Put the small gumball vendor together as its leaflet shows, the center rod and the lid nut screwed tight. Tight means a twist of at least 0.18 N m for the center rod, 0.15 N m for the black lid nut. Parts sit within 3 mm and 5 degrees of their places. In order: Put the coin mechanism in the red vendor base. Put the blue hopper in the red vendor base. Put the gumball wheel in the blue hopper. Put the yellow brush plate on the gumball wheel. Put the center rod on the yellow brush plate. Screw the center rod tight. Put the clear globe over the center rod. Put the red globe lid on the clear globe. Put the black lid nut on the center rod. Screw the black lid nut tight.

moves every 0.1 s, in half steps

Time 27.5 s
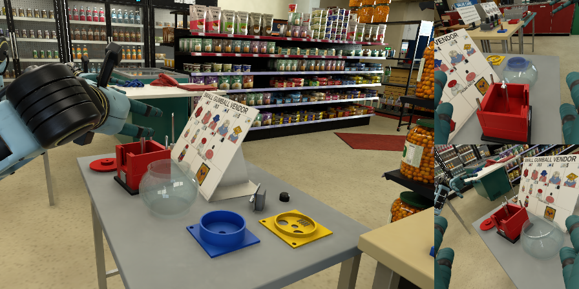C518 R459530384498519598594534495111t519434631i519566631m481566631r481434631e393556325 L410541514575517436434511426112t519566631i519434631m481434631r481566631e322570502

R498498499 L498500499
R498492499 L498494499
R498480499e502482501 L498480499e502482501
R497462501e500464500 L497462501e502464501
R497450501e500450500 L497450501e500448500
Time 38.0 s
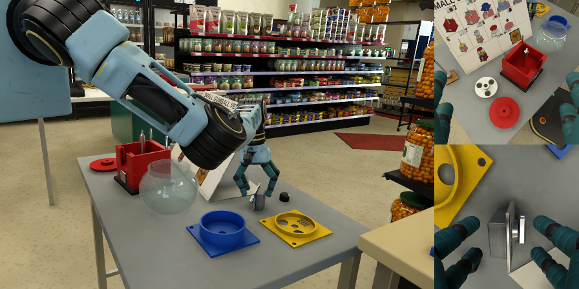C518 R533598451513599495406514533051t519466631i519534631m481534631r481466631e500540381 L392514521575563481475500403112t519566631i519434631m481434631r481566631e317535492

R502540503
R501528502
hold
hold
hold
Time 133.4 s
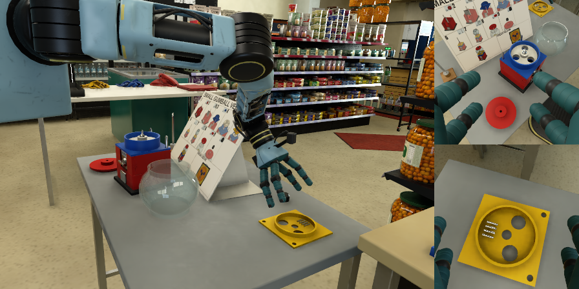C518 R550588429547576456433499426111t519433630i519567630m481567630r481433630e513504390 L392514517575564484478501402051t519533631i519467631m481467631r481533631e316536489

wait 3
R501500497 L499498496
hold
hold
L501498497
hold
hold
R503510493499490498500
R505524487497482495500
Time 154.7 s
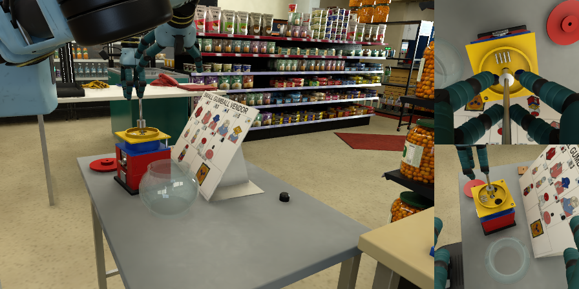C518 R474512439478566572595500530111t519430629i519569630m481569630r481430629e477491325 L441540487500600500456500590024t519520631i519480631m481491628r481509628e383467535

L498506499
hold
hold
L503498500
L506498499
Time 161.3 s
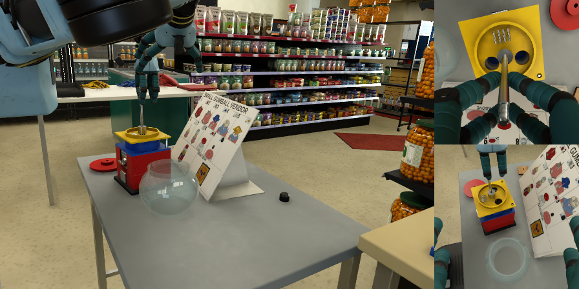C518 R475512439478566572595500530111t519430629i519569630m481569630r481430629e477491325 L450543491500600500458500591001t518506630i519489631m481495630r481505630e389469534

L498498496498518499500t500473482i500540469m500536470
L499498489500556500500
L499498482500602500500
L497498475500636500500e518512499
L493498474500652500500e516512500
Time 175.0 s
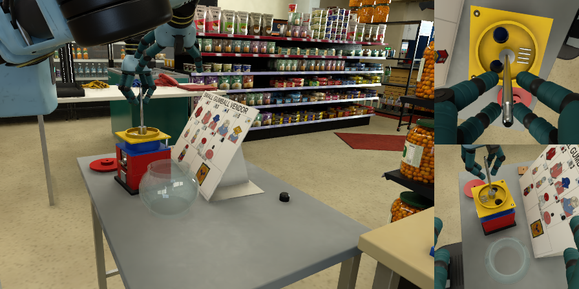C518 R474512439478566572595500530111t519430629i519569630m481569630r481430629e477491325 L442544492500600500436500423017t519517631i519484631m481486631r481514631e383484541

L486498476500344500500e507486495
L492498475500346500500r500502500e515486491
L497498475500346500500e518482491
L503500474500344500500e522480489
L507500475500344500500e526480487
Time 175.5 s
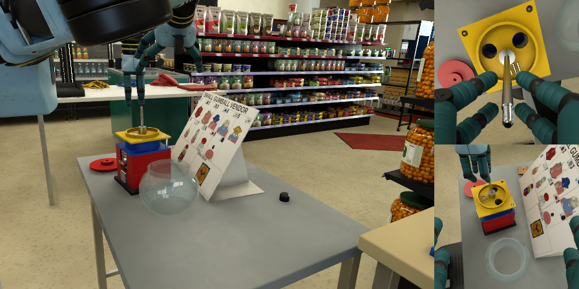C518 R474512439478566572595500530111t519430629i519569630m481569630r481430629e477491325 L441544487500600500539500408017t519517631i519484631m481484631r481517631e385480539

L513500477500344500500e527480486
L517498483500346500500e527480486
L520498488500344500500e525480485
L522498492500344500500e523480485
L525500497500344500500e520480485
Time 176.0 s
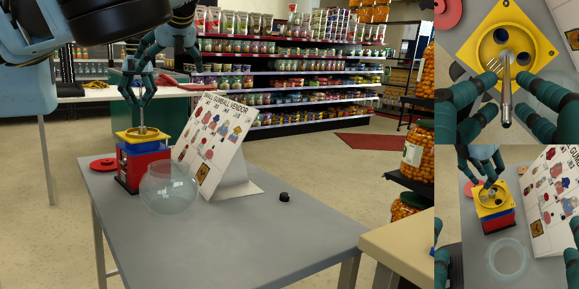C518 R475512439478566572595500530111t519430629i519569630m481569630r481430629e477491325 L445544484500600500600500493017t519517631i519484631m481484631r481517631e390476536

L523500503500346500500e516482487
L521498509500346500500e512484489
L519498515501346498500e505482491
L515498520501344498500e502484491
L511500522500344500500e495482493
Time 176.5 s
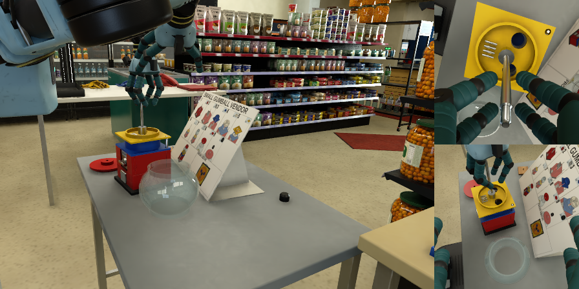C518 R475512439478566572595500530111t519430629i519569630m481569630r481430629e477491325 L450544486500600500552500585017t519517631i519484631m481484631r481517631e392472534

L507500523500344500500
L498500524500346500500
L494498523500354500500
L492498517500394500500
L492498509500440500500
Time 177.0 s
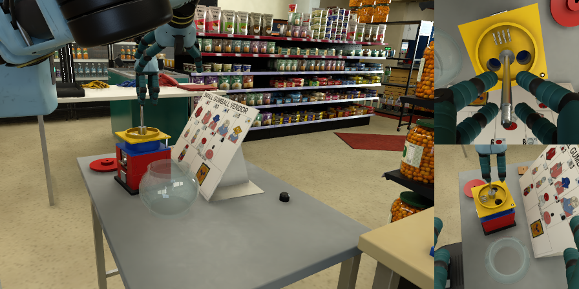C518 R474512439478566572595500530111t519430629i519569630m481569630r481430629e477491325 L450544491500600499459500591017t519517631i519484631m481484631r481517631e390470534

hold
hold
hold
L498500499
Lt500495500i500505500m500504500r500495500
hold
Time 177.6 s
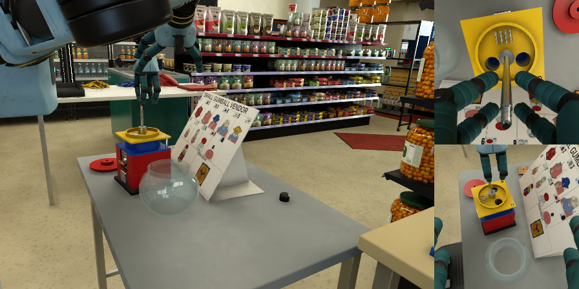C518 R474512439478566572595500530111t519430629i519569630m481569630r481430629e477491325 L450544491500600500454500589013t519514631i519486631m481485631r481515631e389469534

Lt500495500i500505500m500504500
L500498500500502500500t500495500i500505500m500504500r500495500
Lt500495500i500505500m500504500r500495500
Lt499500500i500501500m500504500
L497500500500502500500i500500499m500504500r500495500
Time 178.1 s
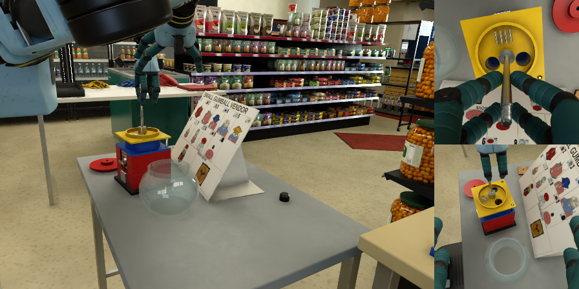C518 R474512439478566572595500530111t519430629i519569630m481569630r481430629e477491325 L450544491500600500455500589006t519511632i519489632m481491631r481508631e389469534

L498500499500504500500t500500499i500500499m500504500r500496500
L498500499500506500500m500504500
L498500499500508500500t500493497i500510496m500507496r500492496
L498498499500510500500t500482491i500526486m500523486r500476485
L498498499501512498500t500474484i500537474m500535473r500465472
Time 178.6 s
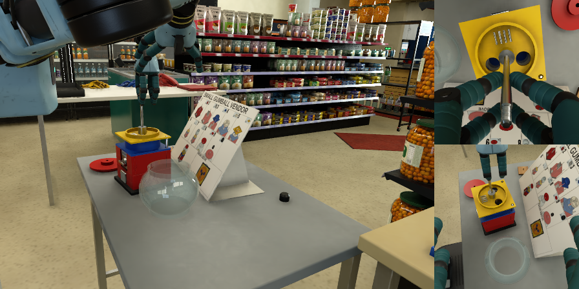C518 R475512439478566572595500530111t519430629i519569630m481569630r481430629e477491325 L450544491500600500460500591002t519509630i519491630m481494630r481505630e390470534

L499498494501536498500t500473482i500539469m500537469r500463468
L501498486500578500500m500536470e513504497
L501498480500618500500t500474483r500464469e517508498
L497498475500642500500t500474484e518512499
L492498475500652500500e513516503
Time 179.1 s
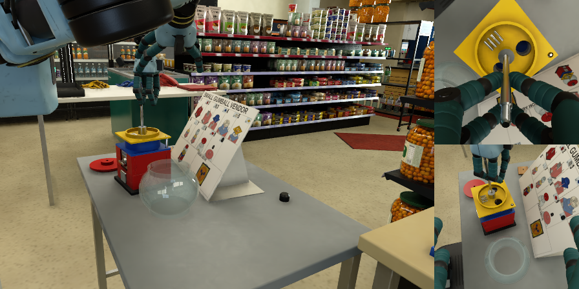C518 R475512439478566572595500530111t519430629i519569630m481569630r481430629e477491325 L451544488500600500524500597001t519508630i519491630m481495630r481504630e392471534

L486498476500654500500e509518505
L481498479500654500500e503518505
L477498484500652500500e498518509
L475498490500652500500e491516511
L471498495500652500500
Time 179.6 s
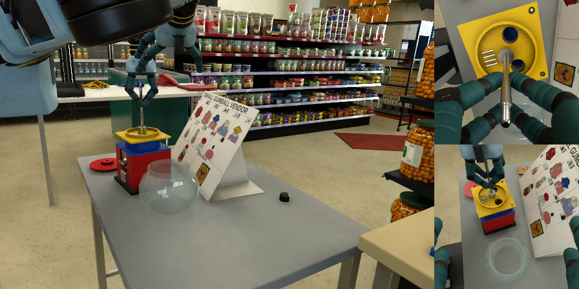C518 R475512439478566572595500530111t519430629i519569630m481569630r481430629e477491325 L447544484500600500597500525001t519508630i519491630m481495630r481504630e392474535

L472498500500652500500
L472498506500652500500
L474498513500654500500e477522515
L476498517500654500500e476520514
L481498521500654500500e474516513
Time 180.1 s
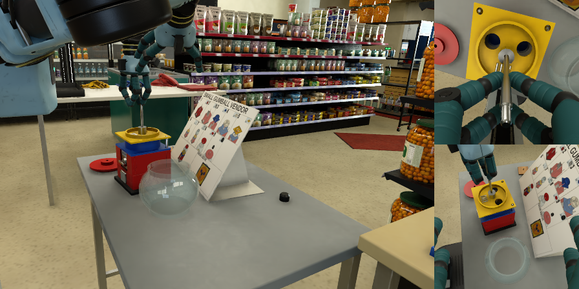C518 R474512439478566572595500530111t519430629i519569630m481569630r481430629e477491325 L442544485500600500568500426001t519508630i519491630m481495630r481504630e388479538

L486498524500652500500e476516511
L491498527500652500500e478518511
L496498527500652500500e478516511
L503498528500652500500e485516509
L508498525500652500500e489512507
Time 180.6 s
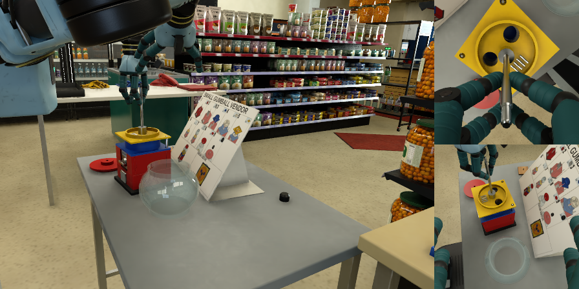C518 R474512439478566572595500530111t519430629i519569630m481569630r481430629e477491325 L441544490499600500467500406001t519508630i519491630m481495630r481504630e384482540

L514498524498652499500
L518498519498654499500
L521498515498654499500
L524498509501652498500e517510498
L524498502501652498500e521504496
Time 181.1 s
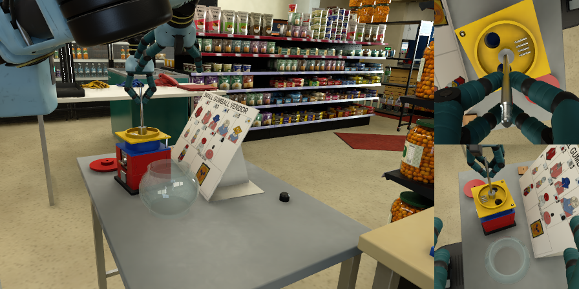C518 R474512439478566572595500530111t519430629i519569630m481569630r481430629e477491325 L445544494500600500401500484000t519508630i519491630m481495630r481504630e384485541

L524498496501652498500e522500495
L519498492498628499500
L511498493500582500500
hold
L500498497500512500500
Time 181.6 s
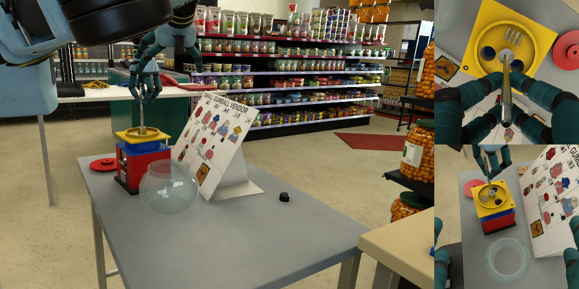C518 R475512439478566572595500530111t519430629i519569630m481569630r481430629e477491325 L448544493500600500413500550000t519508630i519491630m481495630r481504630e388486540

Lt499479488i501533476m500530478r500469477
Lt499485493i501526484m500523486r500476485
Lt499482491i501530481m500526482r500473481
L497498497500492500500t500488495i501521489m500518490r500481489
L490498502500450500500t500495498i500507497m500507497r500493497
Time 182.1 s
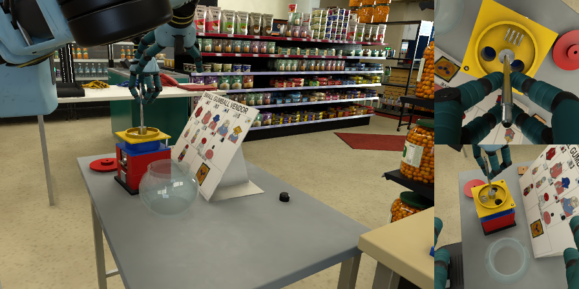C518 R475512439478566572595500530111t519430629i519569630m481569630r481430629e477491325 L448544493500600500412500548002t519509630i519491630m481494630r481505630e388486540

L483498505500404500500t500501500i500499500m500499500r500501500
L476498504500366500500t500502500i500497500m500497500r500503500e478494505
L473498499500350500500t500504500i500495500m500495500r500504500e479490504
L474500494500346500500t500506500i500494500m500493500r500508500e483488502
L475500490500344500500t500506500m500493500r500508500e486490501
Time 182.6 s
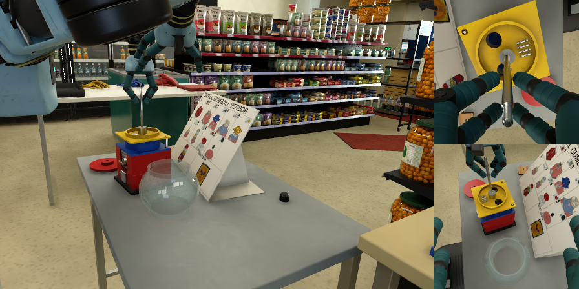C518 R474512439478566572595500530111t519430629i519569630m481569630r481430629e477491325 L444544493500600500409500458014t519515631i519485631m481488630r481511631e384485541

L477500484500344500500t500503500i500498500e493490499
L481498479500344500500m500497500r500504500e500488497
L486498476500344500500m500498500e507486495
L492498475500344500500m500499500e513484493
L497500475500344500500m500499500e518482491
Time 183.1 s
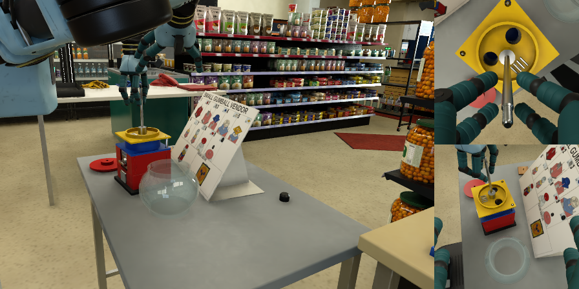C518 R474512439478566572595500530111t519430629i519569630m481569630r481430629e477491325 L441544489500600500496500400017t519517631i519484631m481484630r481516631e384482540

L503500474500344500500m500500501e520480491
L507500475500344500500e526480487
L512498479500344500500e526482487
L517498483500344500500e527482486
L520498488500344500500e524480486
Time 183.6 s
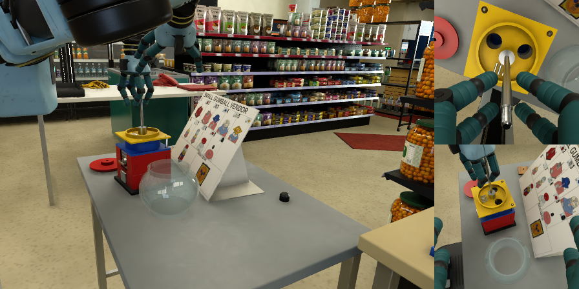C518 R475512439478566572595500530111t519430629i519569630m481569630r481430629e477491325 L443544485500600500587500451017t519517631i519484631m481484631r481517631e389478538

L522500492500344500500e523480485
L524500496500344500500e520480485
L523500503501344498500e516482487
L522498508501344498500e512482489
L519498515501344498500e505482491
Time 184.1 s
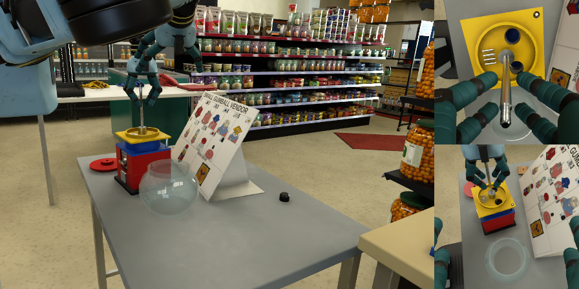C518 R475512439478566572595500530111t519430629i519569630m481569630r481430629e477491325 L449544485500600500583500556017t519517631i519484631m481484631r481517631e392474535

L516498518500344500500e501482493
L511500522500344500500e498484493
L505498525500344500500e491484495
L498500524500344500500e486484499
L493498525500352500500e483484499
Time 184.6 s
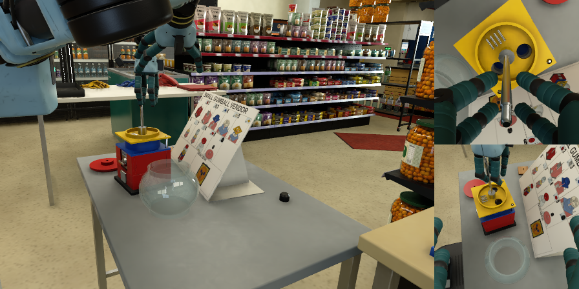C518 R475512439478566572595500530111t519430629i519569630m481569630r481430629e477491325 L450544489500600500488500599017t519517631i519484631m481484631r481517631e391471534

L492498517500394500500
L494498511500442500500
L497500503
hold
hold
hold
